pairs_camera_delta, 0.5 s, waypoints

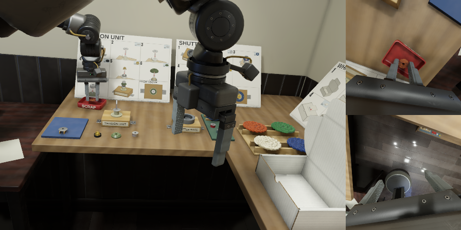R 43 49 494, -10 90 41, 56 39 -73, 110. L -333 -72 1107, -10 90 41, -95 4 -32, 26. Camera 462, 10 -90 -41

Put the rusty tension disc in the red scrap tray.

R: position x=+0 y=+0 z=+0 | L: position x=-2 y=+17 z=+8 rotation rx=+0.2 ry=+0.2 rz=-0.1 grip=+15
